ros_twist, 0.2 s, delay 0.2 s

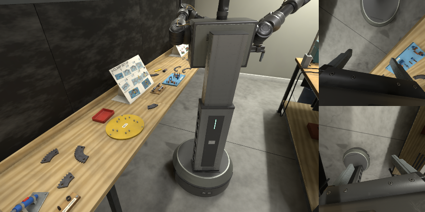R 368 -411 229, 0 0 -100, 0 -100 0, 110. L 386 -28 225, 0 0 -100, 0 100 0, 110. Base. Camera -1099 325 712, 84 5 -54, 4 -100 -3

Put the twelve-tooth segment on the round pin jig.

right_twist: {linear: {x: 0.000, y: 0.000, z: 0.000}, angular: {x: 0.00, y: 0.00, z: 0.00}}
right_gripper: {position: 0.110}
left_twist: {linear: {x: 0.092, y: 0.207, z: -0.047}, angular: {x: 0.01, y: 0.00, z: 1.14}}
left_gripper: {position: 0.082}
cmd_vel: {linear: {x: -0.001, y: 0.000}, angular: {z: 0.00}}
